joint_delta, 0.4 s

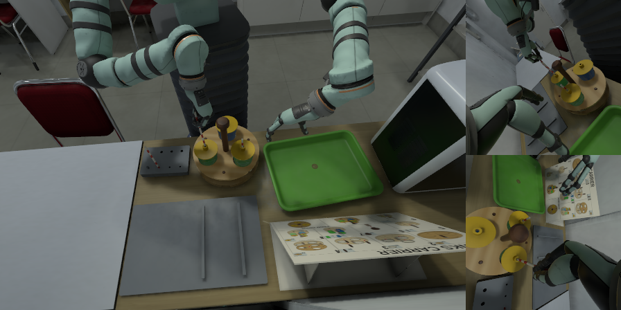R joints 35 27 -44 113 78 -139 83, 385 -124 262, -25 -38 -89, 87 31 -38, 0, tips 13 35 104, 20 42 106, 5 42 106. L joints 62 29 -54 54 127 -89 -53, 526 93 267, 0 0 -100, 23 97 0, 81, tips 13 10 103, 17 -88 105, 3 -90 106. Torso joints 396. Base. Camera 829 -149 756, -51 14 -85, 33 94 -4

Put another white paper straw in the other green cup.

R495497495491478520484500t500501500i500499500m500499499 Lt500500500i500499500m500499500 B500500500
